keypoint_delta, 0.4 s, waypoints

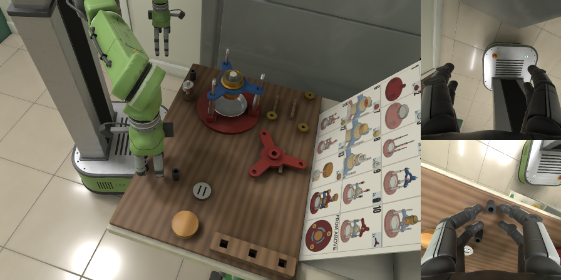R -97 626 380, 0 100 0, -9 0 100, 28, tips 19 -22 147, 18 22 147, -18 21 147, -18 -22 146. L -146 830 1087, 0 100 0, 2 0 -100, 126, tips 18 74 147, 18 -74 147, -18 -74 147, -18 74 147. Base. Camera 1526, 5 81 58, 100 -6 0

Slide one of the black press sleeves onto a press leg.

R500500500499500515502500484t500507499i500491498m500491498r500509498 L500500500 B500500500
